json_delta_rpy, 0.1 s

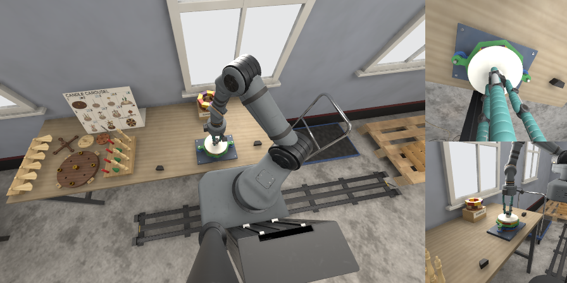R 415 72 140, 0 0 -100, 87 -49 0, 38. Base. Camera 3 159 934, 46 -7 -89, -16 -99 0

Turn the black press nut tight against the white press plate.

{"arm": {"rotation": {"roll": 0.4, "pitch": -0.2, "yaw": -12.8}, "grip": 0.25}}
